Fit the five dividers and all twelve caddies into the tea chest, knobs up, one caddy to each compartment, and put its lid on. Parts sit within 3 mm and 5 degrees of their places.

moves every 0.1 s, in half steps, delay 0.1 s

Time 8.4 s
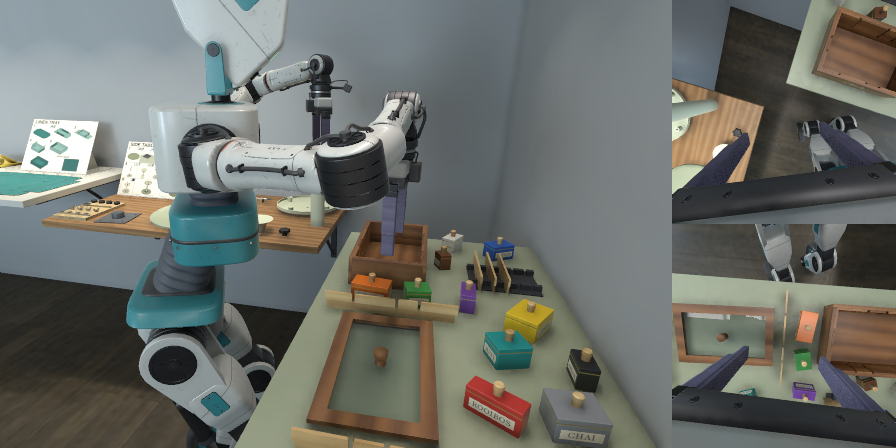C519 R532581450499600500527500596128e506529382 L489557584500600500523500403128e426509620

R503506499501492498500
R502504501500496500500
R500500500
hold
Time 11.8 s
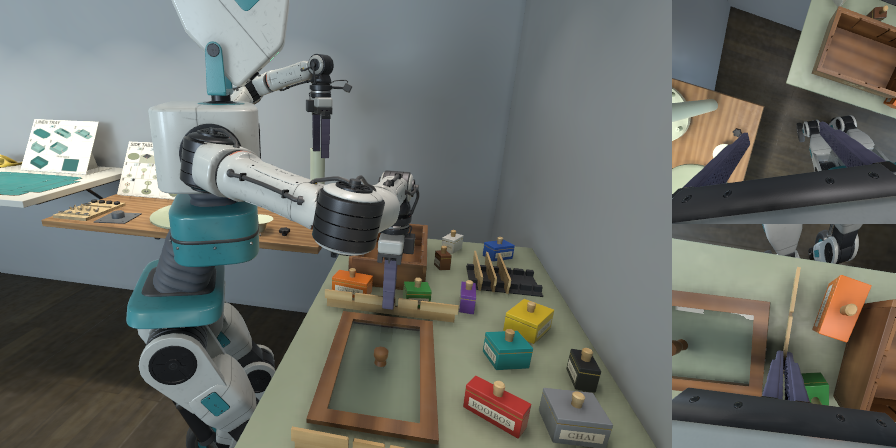C519 R531617451500600500522500598004e505544380 L489557584500600500523500403128e426509620

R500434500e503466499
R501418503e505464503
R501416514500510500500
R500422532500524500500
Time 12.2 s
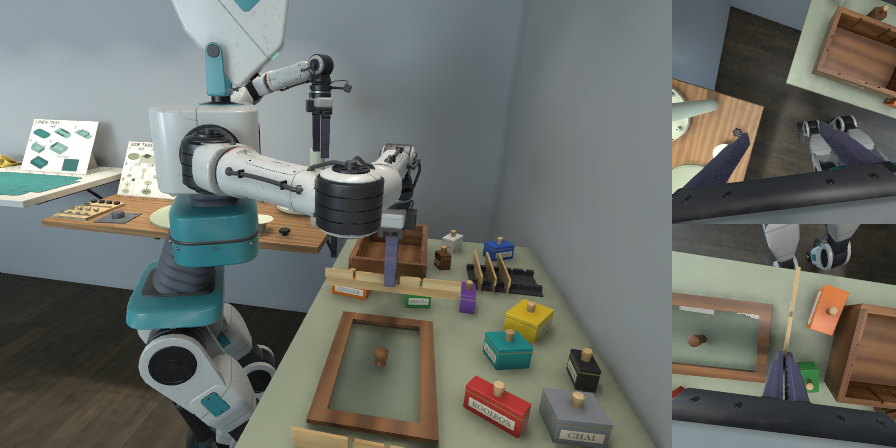C519 R531602451500600500523500597004e506538380 L489557584500600500523500403128e426509620

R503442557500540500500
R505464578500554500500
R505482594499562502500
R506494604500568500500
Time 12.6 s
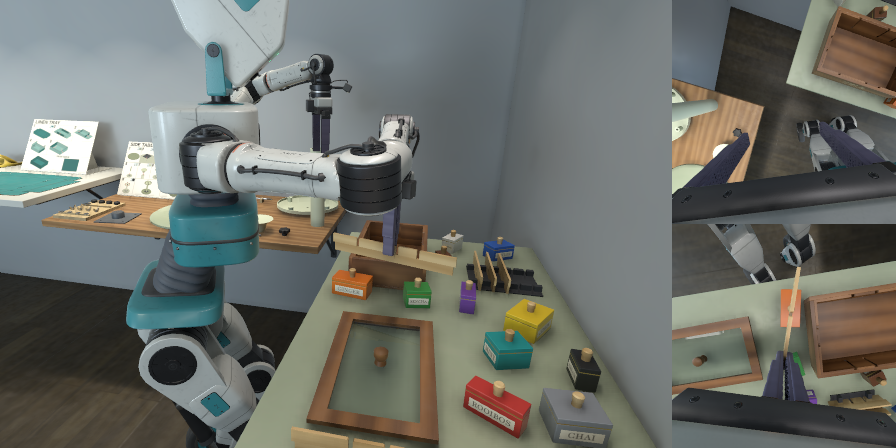C519 R532591465500600500554500584004e513534390 L489557584500600500523500403128e426509620

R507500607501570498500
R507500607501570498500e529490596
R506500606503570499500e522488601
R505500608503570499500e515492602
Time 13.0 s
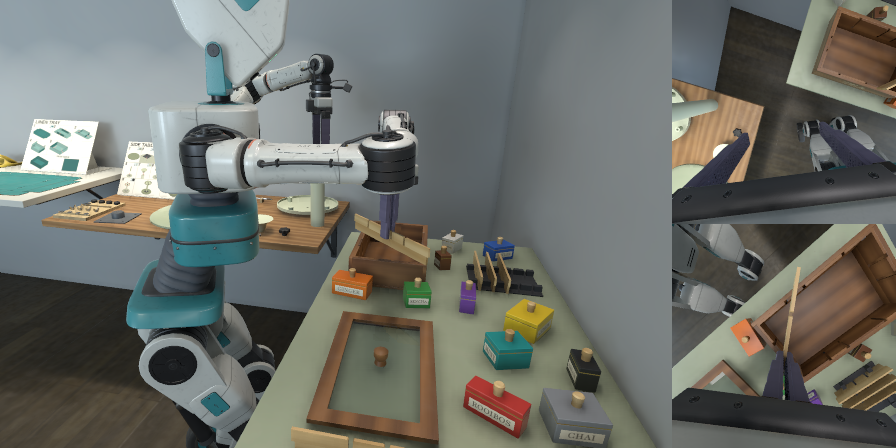C519 R533590489500600499589501545004e521532413 L489556584500600500523500403128e426509620

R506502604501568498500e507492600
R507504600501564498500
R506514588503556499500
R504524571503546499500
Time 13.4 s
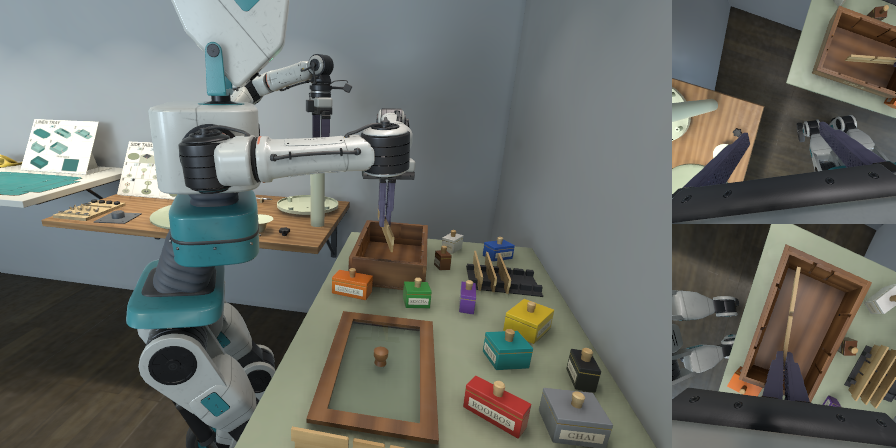C519 R534591511500600499600500496004e523530435 L489557584500600500523500403128e426509620

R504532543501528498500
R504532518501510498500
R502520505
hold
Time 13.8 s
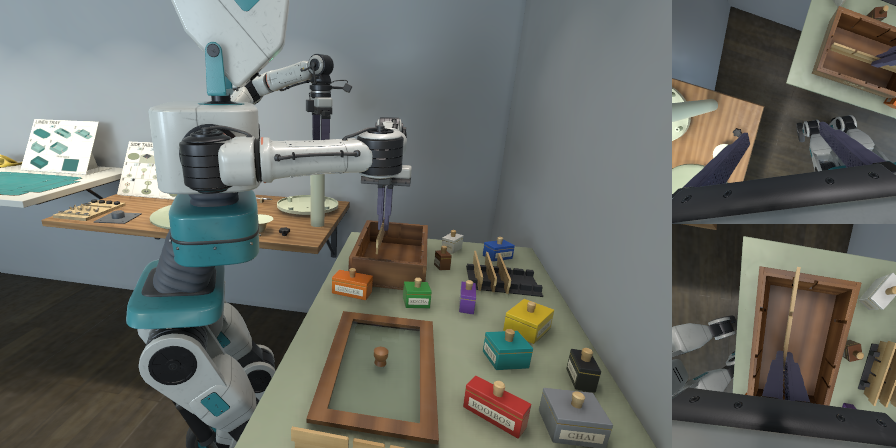C519 R535598519500600500598500479004e522533446 L489557584500600500523500403128e426509620

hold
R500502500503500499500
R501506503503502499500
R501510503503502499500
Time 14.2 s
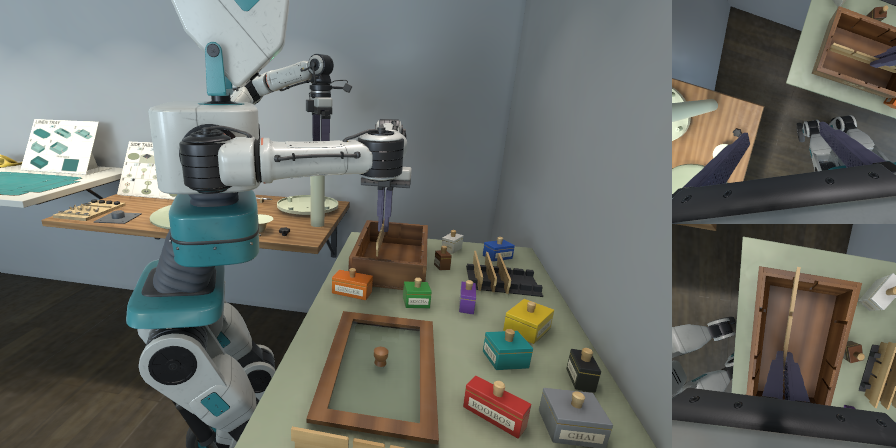C519 R535598520501600501598500479004e522534445 L489557584500600500523500403128e426509620

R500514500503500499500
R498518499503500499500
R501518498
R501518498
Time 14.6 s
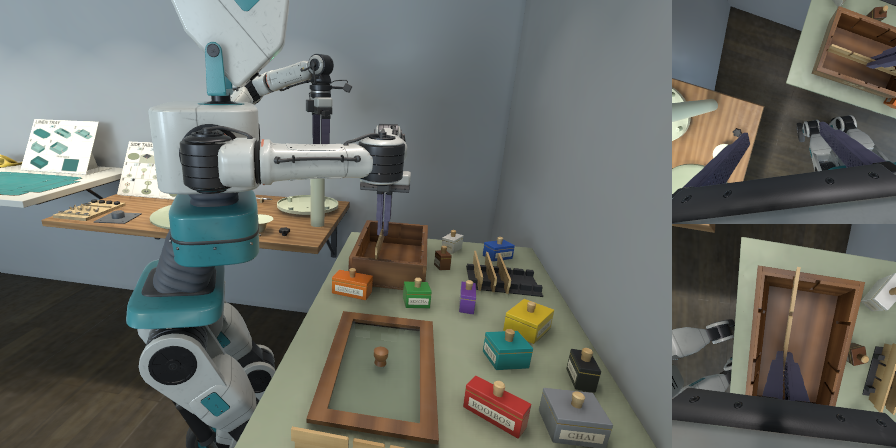C519 R535602520501600503598500478004e522536444 L489557584500600500523500403128e426509620

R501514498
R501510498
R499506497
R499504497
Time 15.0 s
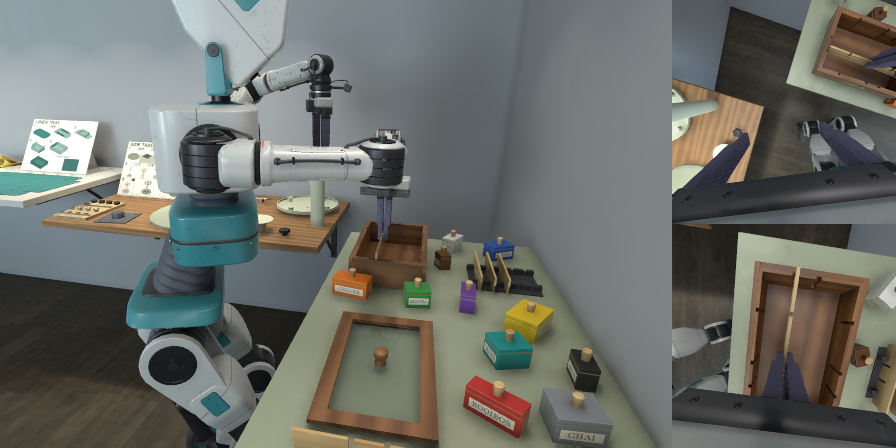C519 R535604519501600503598500478004e522538443 L489557584500600500523500403128e426509620

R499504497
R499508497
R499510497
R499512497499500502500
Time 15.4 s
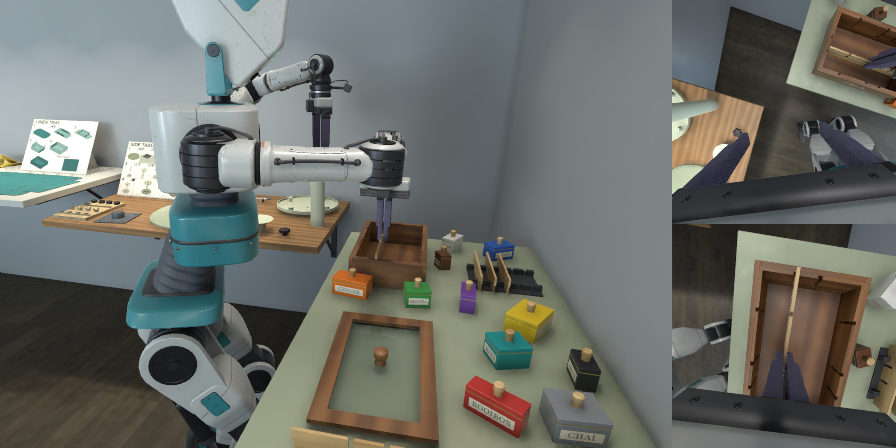C519 R535605520501600503598500478004e522538443 L489557584500600500523500403128e426509620

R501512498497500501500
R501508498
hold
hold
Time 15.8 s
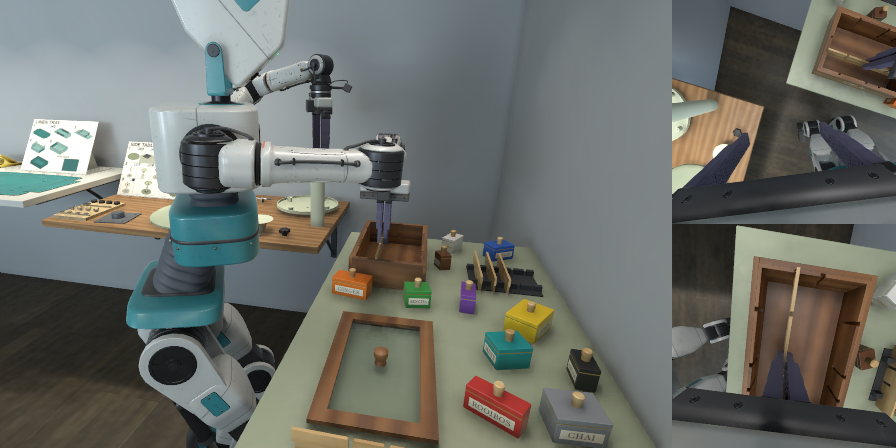C519 R535607520501600501598500478004e522539444 L489557584500600500523500403128e426509620

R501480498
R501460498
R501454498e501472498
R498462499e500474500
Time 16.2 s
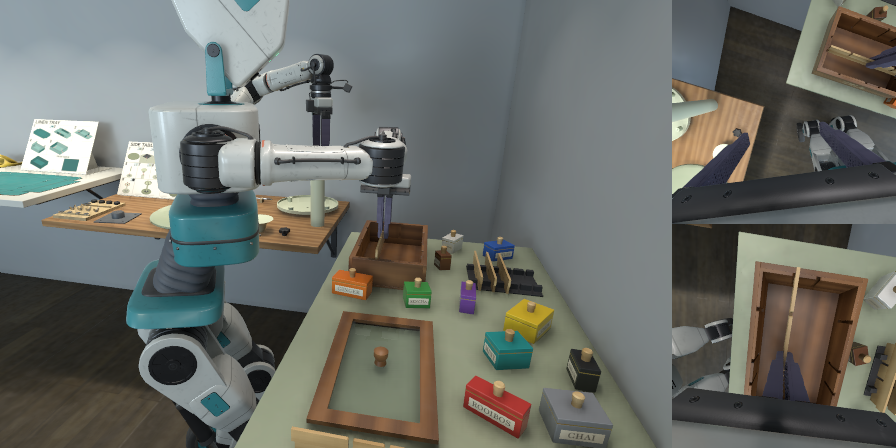C519 R535602519501600502598500478004e522537444 L489557584500600500523500403128e426509620

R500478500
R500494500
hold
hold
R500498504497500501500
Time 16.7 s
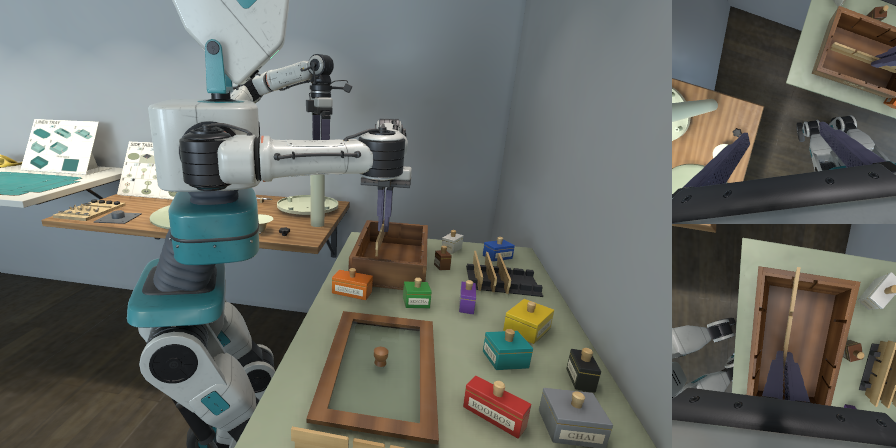C519 R535598519501600502598500478004e522534444 L489557584500600500523500403128e426508620

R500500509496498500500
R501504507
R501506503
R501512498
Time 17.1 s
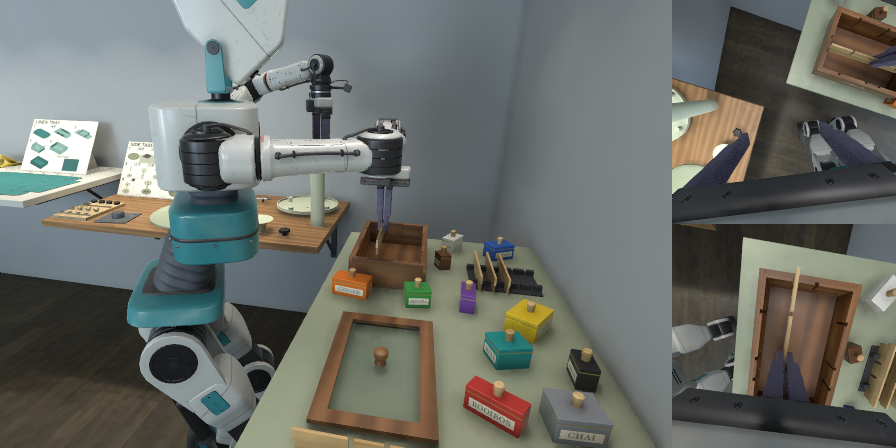C519 R535598520501600499598499479004e522534447 L489557584500600500523500403128e426508620

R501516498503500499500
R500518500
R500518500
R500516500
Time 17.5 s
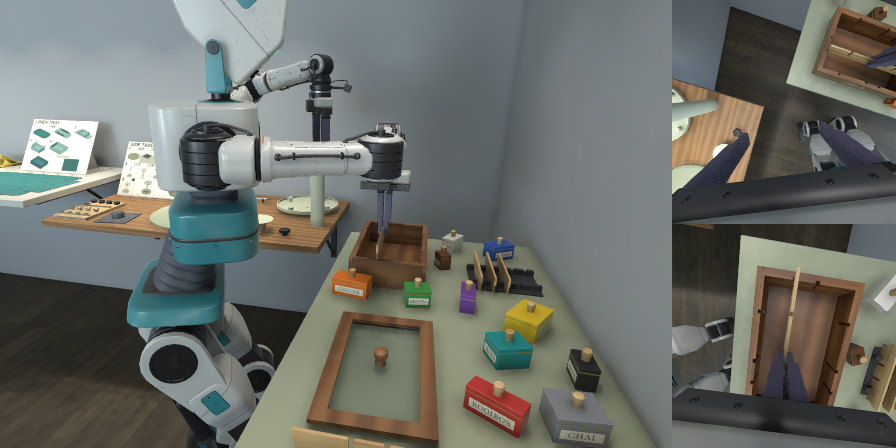C519 R535601520501600501598499479004e522535446 L489557584500600500523500403128e426508620

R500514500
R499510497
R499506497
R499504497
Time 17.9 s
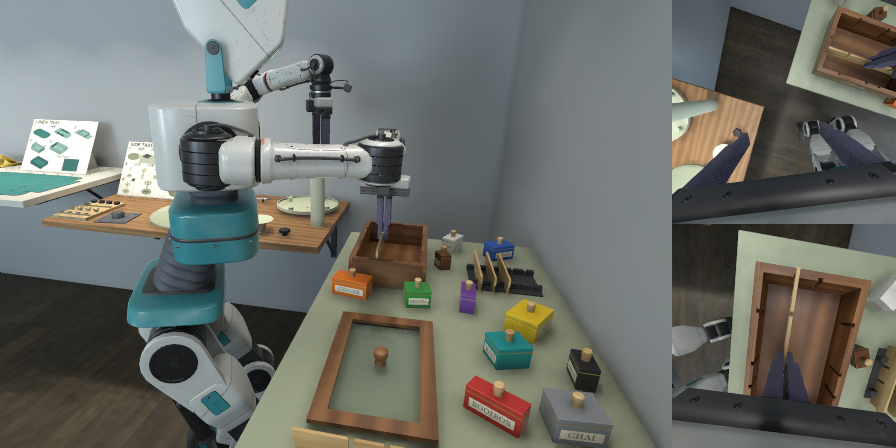C519 R535604520501600501598499479004e522537445 L489557584500600500523500403128e426508620

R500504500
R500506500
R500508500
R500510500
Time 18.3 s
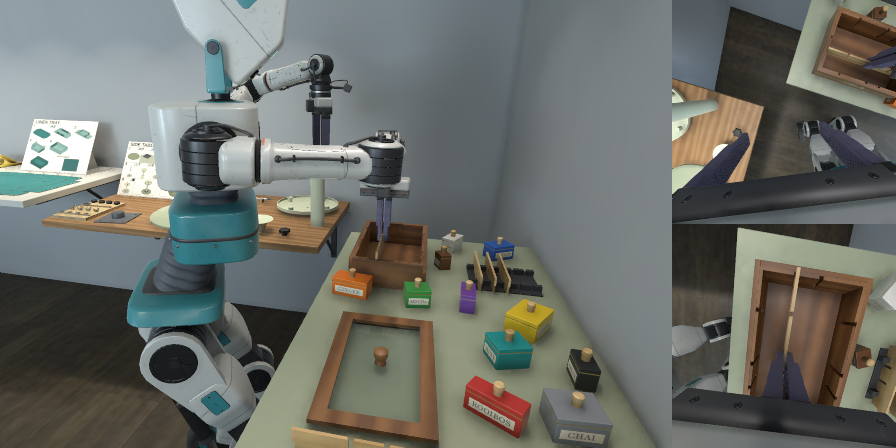C519 R535605520501600501598499479004e522538445 L489557584500600500523500403128e426508620

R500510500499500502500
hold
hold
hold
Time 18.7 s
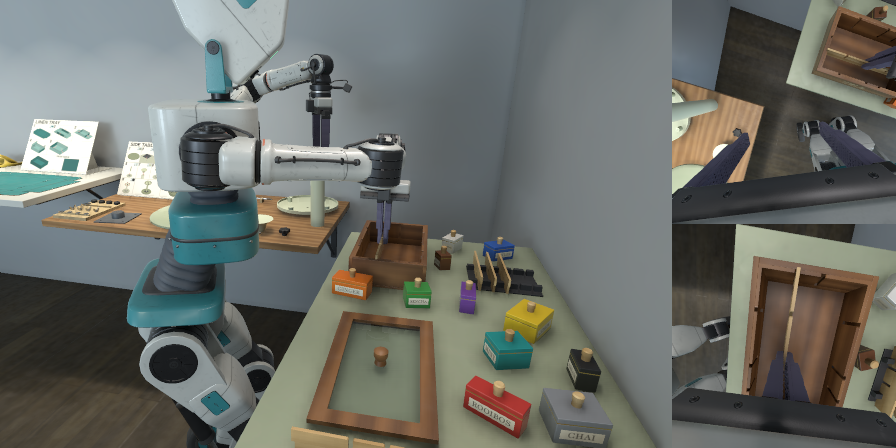C519 R535607520500600500598500479004e522539446 L489557584500600500523500403128e426508620

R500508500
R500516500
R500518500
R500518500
